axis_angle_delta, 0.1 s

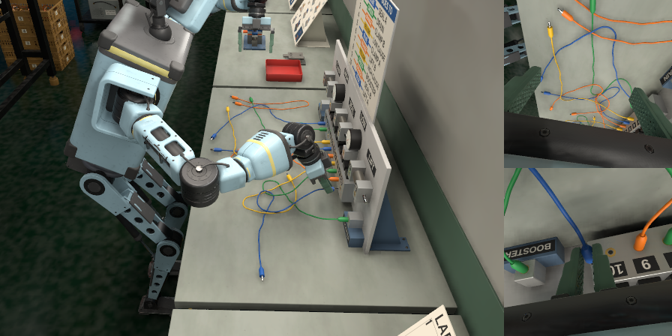R 632 -330 82, 50 0 -86, 0 100 0, 13. L 414 328 240, -1 -35 -94, 100 -2 -1, 110. Base. Camera 387 -1339 912, 1 80 -60, 100 0 2

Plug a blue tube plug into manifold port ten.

right position: 0.2 1.2 -0.7; rotation: -0.59 0.51 -0.63 0.1; gripper: 0.0
left position: 0.0 0.0 0.0
